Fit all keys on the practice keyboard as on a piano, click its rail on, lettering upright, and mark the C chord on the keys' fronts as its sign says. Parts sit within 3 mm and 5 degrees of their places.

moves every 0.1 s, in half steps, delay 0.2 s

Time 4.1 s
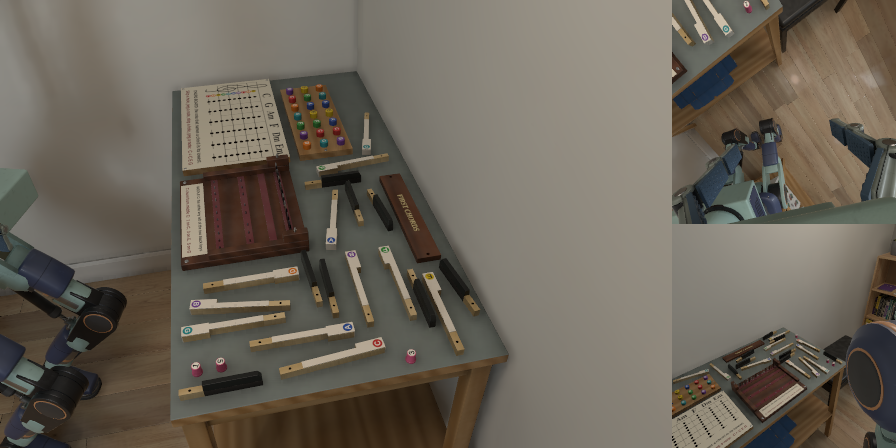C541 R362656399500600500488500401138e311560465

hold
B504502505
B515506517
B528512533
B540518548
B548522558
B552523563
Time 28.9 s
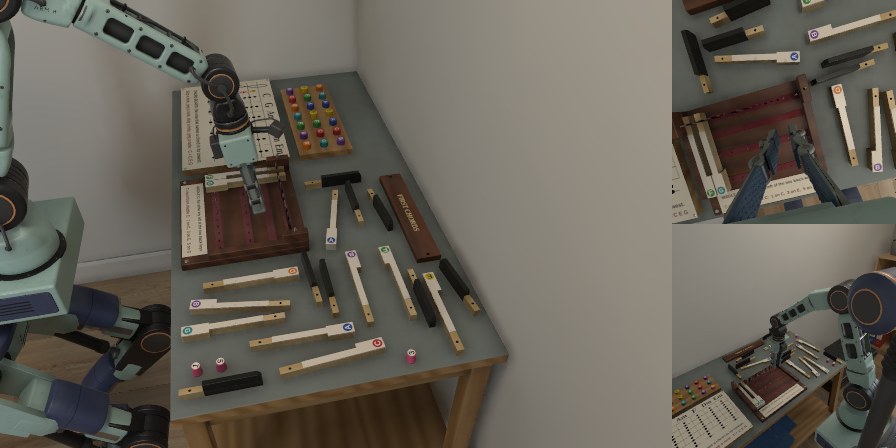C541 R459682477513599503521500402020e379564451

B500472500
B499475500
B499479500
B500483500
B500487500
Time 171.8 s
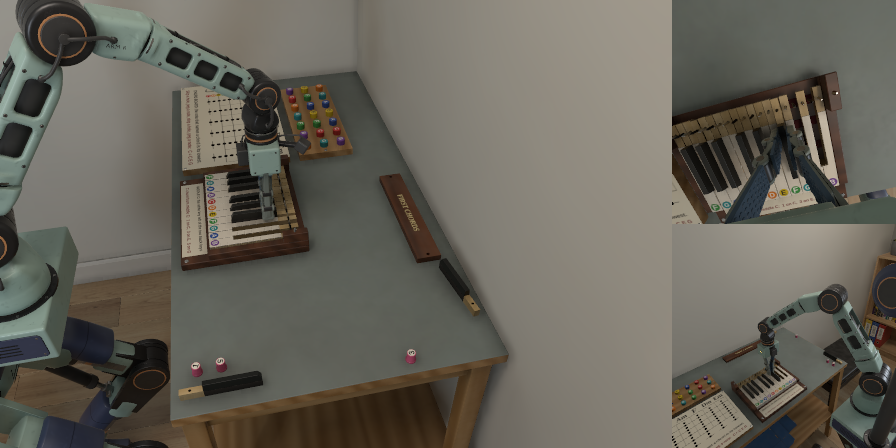C541 R461694488497600500521500402015e401576448

R500498500
R500488498500502500500
R498474494500506500500
R495468472500524500500
R495472446498546500500
R492480423498566498500
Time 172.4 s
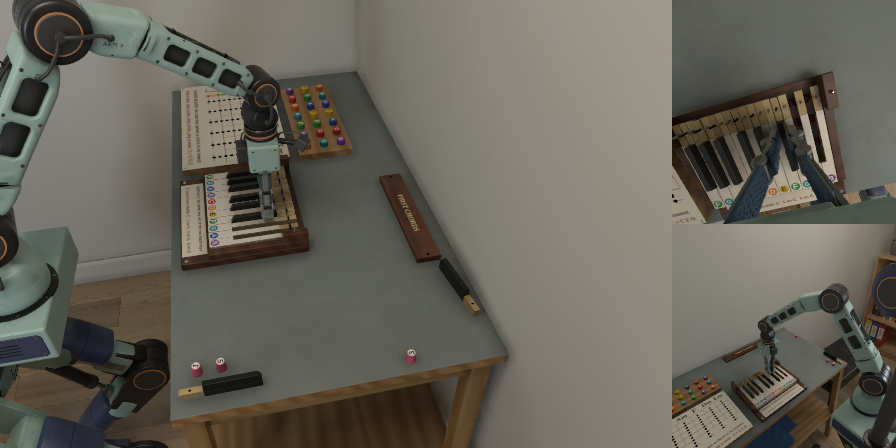C541 R461690487497600500517500401015e398574446

R489492407496580498500
R487498397496588500500
R489500395498590500500
R489500397498588500500
R487500399498588500500
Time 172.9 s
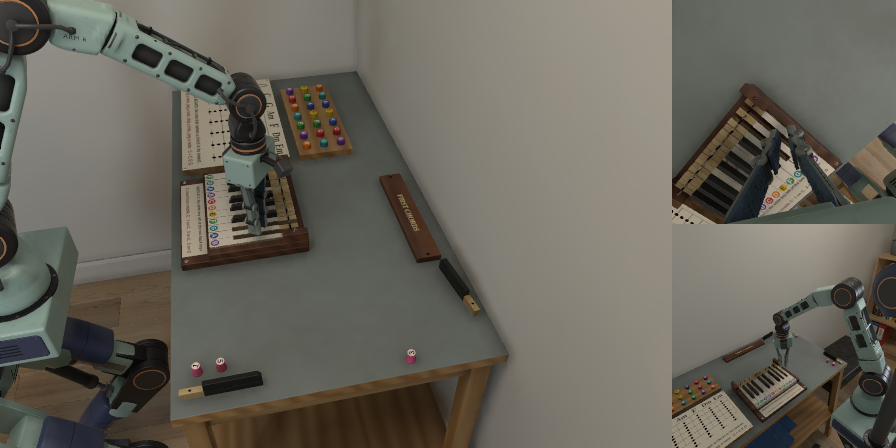C541 R458687463498600499449499414015e389567439

R487500397496588500500
R487498399496588500500
R489500399498588500500
R489500395498588500500
R487500397498588500500
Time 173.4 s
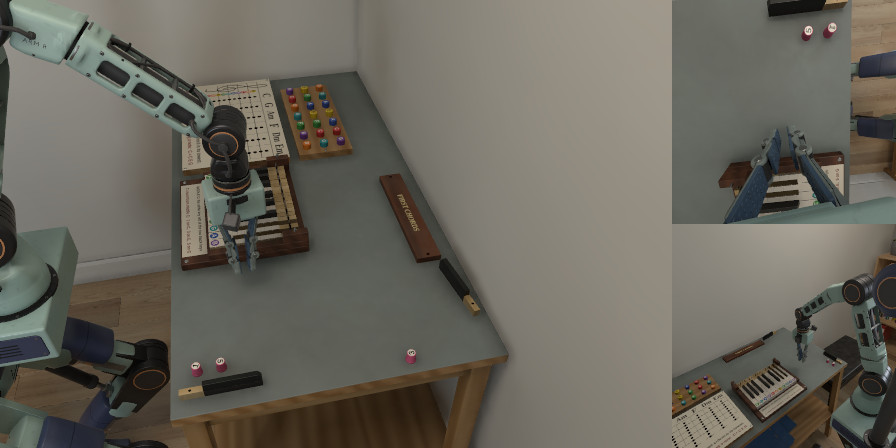C541 R455687435498600500402498481015e384564432

R487500399496588500500
R487500397496590500500
R489500399498588500500
R489502397498590500500
R489504399498588500500
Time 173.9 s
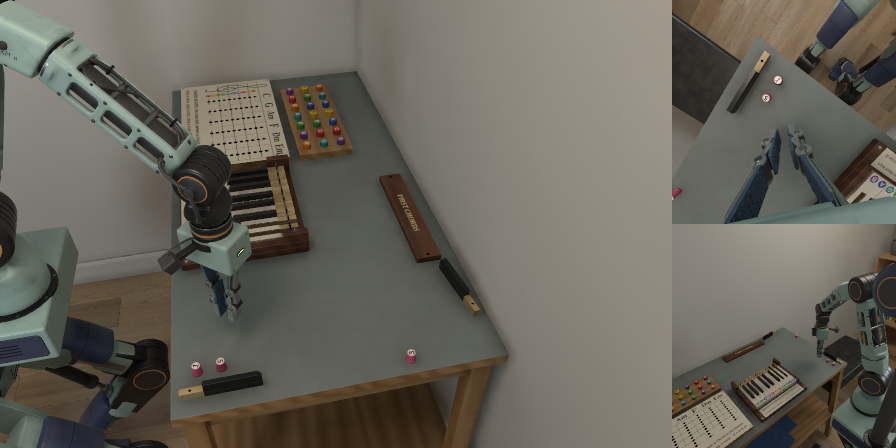C541 R451687407499600500420499560015e385564428

R490512415498574500500
R493524436498556498500
R496530462498534498500
R497526484
R500516498498502500500
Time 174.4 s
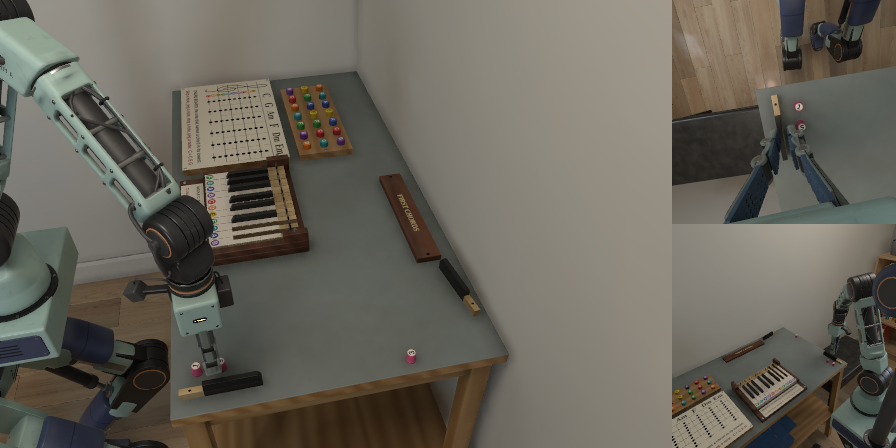C541 R448690385499600500476500597015e392567426

hold
hold
hold
hold
R500506504500500500508
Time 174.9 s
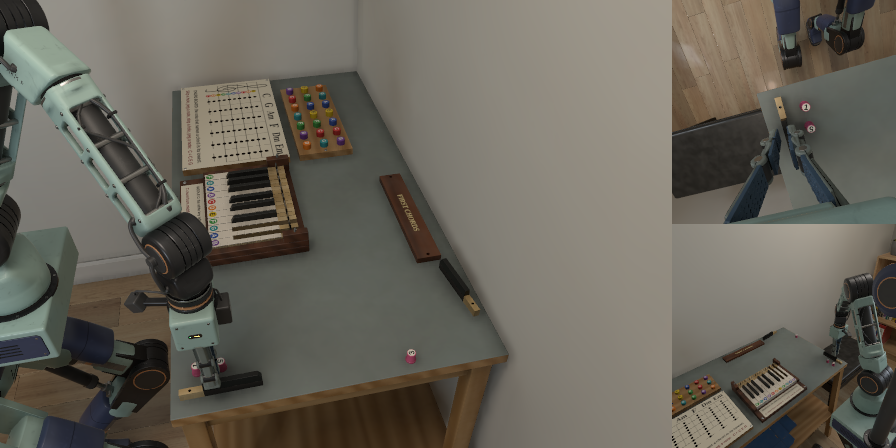C541 R448693384499600499479501598015e394568426

R499514510
R500522508
R500526502
R500526500
R500520500
